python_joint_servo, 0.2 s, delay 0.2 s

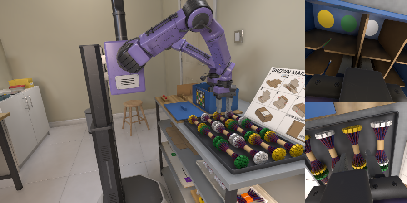R joints 127 28 25 100 -41 -54 -36, 510 -233 82, 0 0 -100, 100 -1 0, 44. L joints 110 -15 20 53 2 -68 47, 605 23 79, 0 0 -100, -1 -100 0, 22. Torso joints 758. Base. Camera -6 -997 407, 18 94 -29, 97 -21 -7
right.servo_j([2.213, 0.491, 0.440, 1.747, -0.720, -0.948, -0.637])
right.gripper.move(0.044)
left.servo_j([1.919, -0.263, 0.341, 0.925, 0.042, -1.182, 0.824])
left.gripper.move(0.022)
torso.move(0.758)
base.move(0.000, 0.000, 0.000)

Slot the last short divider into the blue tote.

right.servo_j([2.215, 0.492, 0.439, 1.750, -0.721, -0.947, -0.635])
left.servo_j([2.007, -0.248, 0.364, 0.969, 0.071, -1.233, 0.838])
